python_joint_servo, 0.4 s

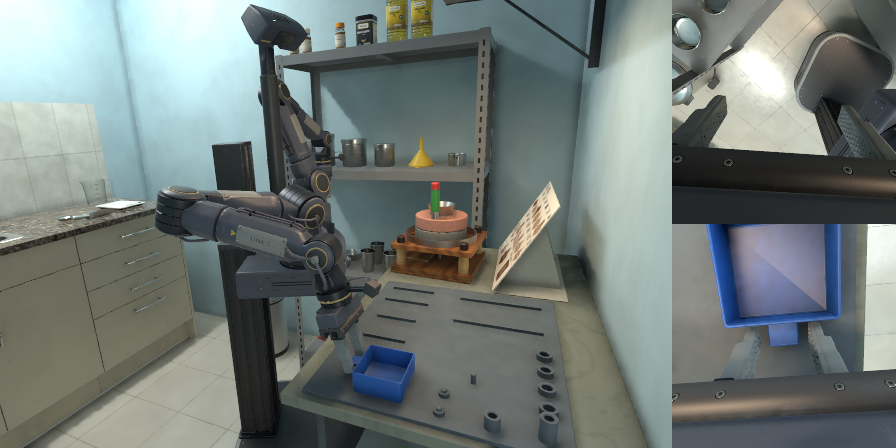R joints -44 -65 -87 118 -89 60 11, 186 -552 45, 24 -11 -97, -41 -91 0, 46. L joints 48 -29 -18 132 -19 58 -40, 96 412 211, 1 0 -100, 30 -95 0, 110. Torso joints 548. Base. Camera 180 -1244 503, -2 97 -25, 100 1 -5
right.servo_j([-0.774, -1.134, -1.514, 2.066, -1.557, 1.056, 0.190])
right.gripper.move(0.046)
left.servo_j([0.843, -0.499, -0.308, 2.305, -0.339, 1.012, -0.695])
left.gripper.move(0.110)
torso.move(0.548)
base.move(0.000, 0.000, 0.000)

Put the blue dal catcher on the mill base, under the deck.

right.servo_j([-0.780, -1.140, -1.528, 2.066, -1.570, 1.049, 0.196])
right.gripper.move(0.006)
left.servo_j([0.843, -0.499, -0.308, 2.306, -0.339, 1.010, -0.695])
